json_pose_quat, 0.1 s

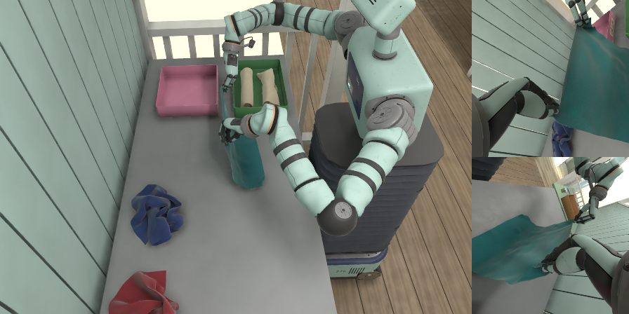R 509 -107 237, 33 0 -94, -9 100 -3, 0, tips 11 35 105, 17 42 105, 3 41 107. L 507 163 247, 29 -1 -96, -77 58 -24, 0, tips 12 -36 105, 17 -42 105, 4 -36 103. Base. Camera 483 920 1067, 0 -65 -76, -100 2 -2
{"right": {"position": [0.509, -0.107, 0.237], "rotation": [0.166, -0.045, 0.985, -0.009], "gripper": 0.000, "thumb": [0.011, 0.035, 0.105], "index": [0.017, 0.042, 0.105], "middle": [0.003, 0.041, 0.107]}, "left": {"position": [0.507, 0.163, 0.247], "rotation": [0.128, -0.450, 0.881, -0.071], "gripper": 0.000, "thumb": [0.012, -0.036, 0.105], "index": [0.017, -0.042, 0.105], "middle": [0.004, -0.036, 0.103]}, "base": [0.000, 0.000, 0.000]}

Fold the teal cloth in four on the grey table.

{"right": {"position": [0.529, -0.107, 0.220], "rotation": [0.183, -0.045, 0.982, -0.006], "thumb": [0.014, 0.050, 0.100], "index": [0.017, 0.034, 0.103], "middle": [0.004, 0.034, 0.103]}, "left": {"position": [0.528, 0.162, 0.230], "rotation": [0.144, -0.480, 0.861, -0.084], "thumb": [0.014, -0.048, 0.100], "index": [0.016, -0.030, 0.100], "middle": [0.003, -0.035, 0.103]}}
